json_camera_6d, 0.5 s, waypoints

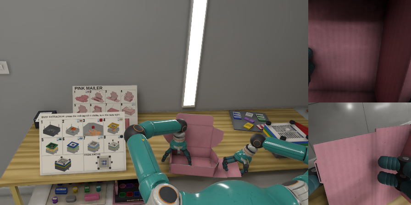R 410 371 1312, -43 77 46, -90 -43 -13, 46, tips 0 -32 130, 12 31 131, -12 31 130. L 126 324 1359, -3 88 48, -99 -7 7, 126, tips 0 76 146, 12 -74 147, -12 -74 146. Base. Camera 944, 3 -88 -48
{"right": {"position": [0.410, 0.371, 1.312], "rotation": [-0.097, 0.471, -0.877, -0.896, -0.425, -0.129], "gripper": 0.046, "thumb": [0.000, -0.032, 0.130], "index": [0.012, 0.031, 0.131], "middle": [-0.012, 0.031, 0.130]}, "left": {"position": [0.126, 0.324, 1.359], "rotation": [-0.100, 0.474, -0.875, -0.994, -0.075, 0.074], "gripper": 0.126, "thumb": [0.000, 0.076, 0.146], "index": [0.012, -0.074, 0.147], "middle": [-0.012, -0.074, 0.146]}, "base": [0.000, 0.000, 0.000]}

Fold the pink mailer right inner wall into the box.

{"right": {"position": [0.386, 0.343, 1.332], "rotation": [-0.099, 0.470, -0.877, -0.952, -0.300, -0.054], "gripper": 0.046, "thumb": [0.000, -0.032, 0.130], "index": [0.012, 0.031, 0.131], "middle": [-0.012, 0.031, 0.131]}, "left": {"position": [0.126, 0.334, 1.363], "rotation": [-0.096, 0.468, -0.879, -0.992, -0.116, 0.047], "gripper": 0.126, "thumb": [0.000, 0.075, 0.146], "index": [0.012, -0.073, 0.147], "middle": [-0.012, -0.073, 0.147]}, "base": [0.000, 0.000, 0.000]}
